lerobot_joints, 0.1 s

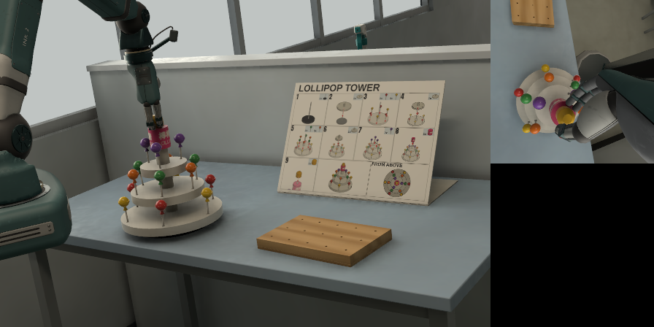R joints -44 21 100 59 154, 429 363 278, 20 57 -80, -26 -75 -60, 35, tips 15 21 124, 21 72 125, 4 72 125. Torso joints 657. Base. Camera 30 -1349 598, 32 91 -26, 92 -36 -13
{"j1.pos": -44.4, "j2.pos": 21.2, "j3.pos": 99.9, "j4.pos": 58.9, "j5.pos": 153.7, "grip.pos": 37, "thumb_x.pos": 14.9, "thumb_y.pos": 21.5, "thumb_z.pos": 124.4, "index_x.pos": 21.2, "index_y.pos": 72.0, "index_z.pos": 125.3, "middle_x.pos": 3.6, "middle_y.pos": 71.7, "middle_z.pos": 125.1, "t1.pos": 657.0, "forward.pos": 0.0, "left.pos": 0.0, "turn_left.pos": 0.0}

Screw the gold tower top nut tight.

{"j1.pos": -42.4, "j2.pos": 22.2, "j3.pos": 98.2, "j4.pos": 59.5, "j5.pos": 126.8, "grip.pos": 37, "thumb_x.pos": 14.8, "thumb_y.pos": 21.8, "thumb_z.pos": 124.3, "index_x.pos": 21.1, "index_y.pos": 71.8, "index_z.pos": 125.2, "middle_x.pos": 3.6, "middle_y.pos": 71.7, "middle_z.pos": 125.2, "t1.pos": 657.0, "forward.pos": -0.2, "left.pos": 0.1, "turn_left.pos": 0.0}
